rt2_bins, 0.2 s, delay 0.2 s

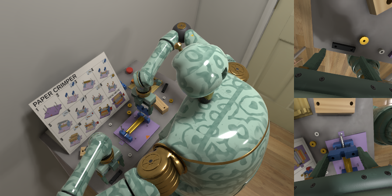R 377 -57 109, 0 0 -100, -100 1 0, 72. L 287 255 56, -20 1 -98, -1 -100 0, 87. Base. Camera -37 448 996, 39 -50 -78, -78 -62 1

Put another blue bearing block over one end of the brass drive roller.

0 128 128 115 128 128 128 114 128 128 128 128 128 128 53 128 128 128
